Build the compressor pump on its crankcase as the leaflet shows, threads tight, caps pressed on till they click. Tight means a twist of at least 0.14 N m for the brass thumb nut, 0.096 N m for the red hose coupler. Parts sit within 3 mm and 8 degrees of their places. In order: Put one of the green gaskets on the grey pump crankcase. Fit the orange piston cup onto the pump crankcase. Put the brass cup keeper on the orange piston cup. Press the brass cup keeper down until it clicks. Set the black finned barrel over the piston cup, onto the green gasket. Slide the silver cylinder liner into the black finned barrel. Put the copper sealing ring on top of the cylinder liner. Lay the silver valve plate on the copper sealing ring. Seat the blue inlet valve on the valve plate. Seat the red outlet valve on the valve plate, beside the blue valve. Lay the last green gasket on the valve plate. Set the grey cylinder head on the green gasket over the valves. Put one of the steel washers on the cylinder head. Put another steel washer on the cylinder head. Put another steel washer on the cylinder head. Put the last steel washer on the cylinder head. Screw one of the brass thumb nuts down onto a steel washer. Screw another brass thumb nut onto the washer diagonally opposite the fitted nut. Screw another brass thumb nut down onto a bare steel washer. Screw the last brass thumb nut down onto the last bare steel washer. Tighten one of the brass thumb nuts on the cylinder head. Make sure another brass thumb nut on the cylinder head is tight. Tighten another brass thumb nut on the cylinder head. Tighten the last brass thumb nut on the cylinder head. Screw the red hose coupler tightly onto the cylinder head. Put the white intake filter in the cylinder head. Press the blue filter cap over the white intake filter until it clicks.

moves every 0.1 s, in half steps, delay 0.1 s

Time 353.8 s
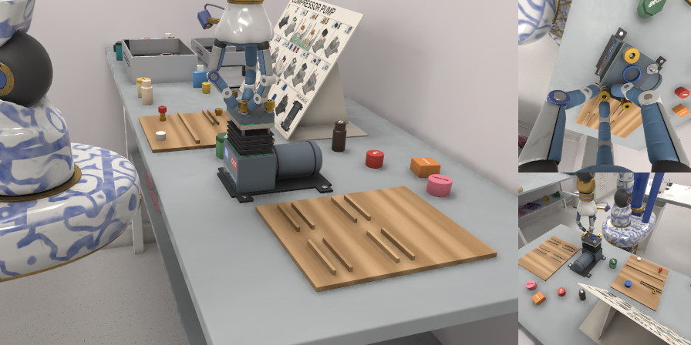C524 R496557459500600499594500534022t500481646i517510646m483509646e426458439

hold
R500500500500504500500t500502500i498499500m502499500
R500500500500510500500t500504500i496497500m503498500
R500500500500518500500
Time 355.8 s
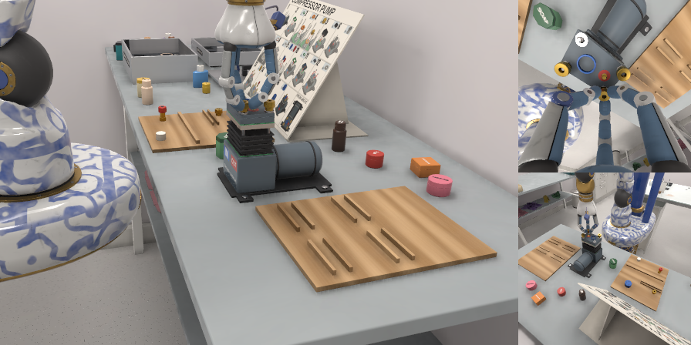C524 R496557459500600499545499411011t500486646i512506646m489507645e426458439

R497498499500556500500
R497498499500556500500
R497498499500556500500
R498498501500556500500
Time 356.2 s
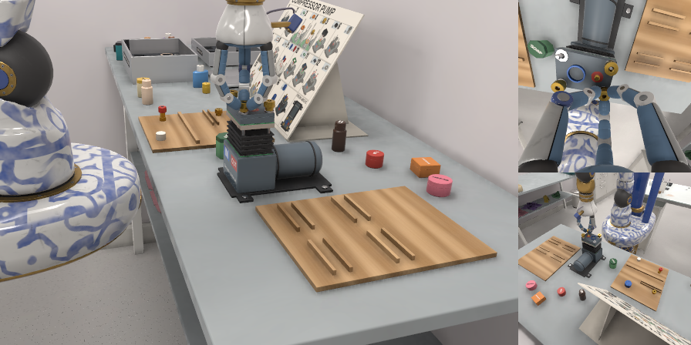C524 R496557459500600499503499400012t500486646i512506646m488506645e425458439

R498498501500556500500
R498498501502556499500
R498498501502556499500
R498498501500556500500
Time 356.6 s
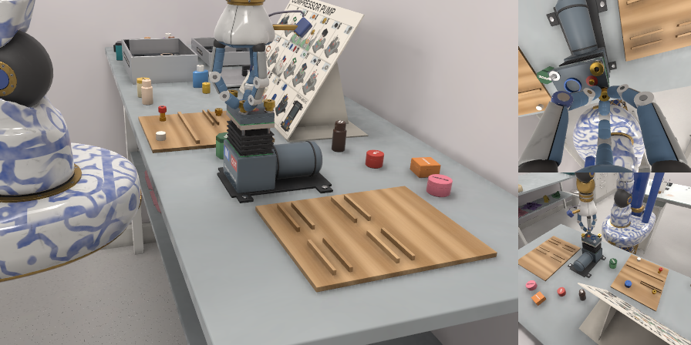C524 R496557459500600499456499410011t500486646i512506646m488506645e425458439

R498498501500556500500
R498498501500556500500
R498498501500552500500t500517491i481489488
R498498501500532500500
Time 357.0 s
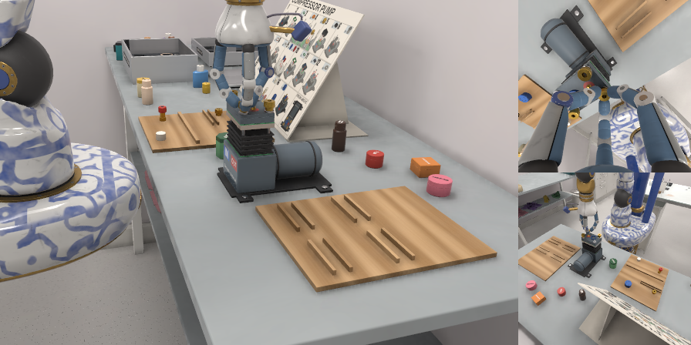C524 R496557459500600499422500437011t500486646i512506646m488506645e425458439

hold
R498498501500502500500
hold
hold
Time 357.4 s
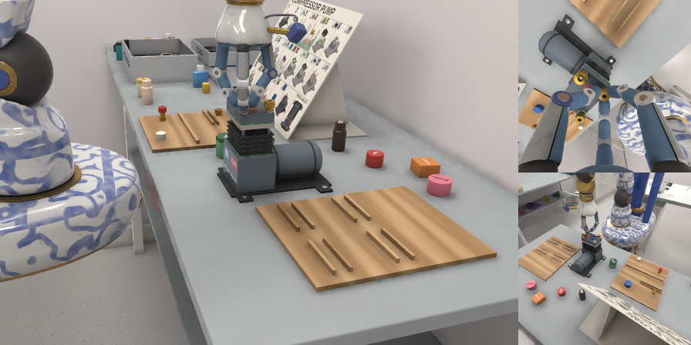C524 R496557459500600499414500449012t500486646i512506646m488506645e425458439

R500498500500492500500t500513493i485492491m512491492
R500498500500486500500t500504498i495497498m504497498
R500498500500482500500t500499500i501500500m499500500
R503498501500472500500t500499500i501500500m499500500
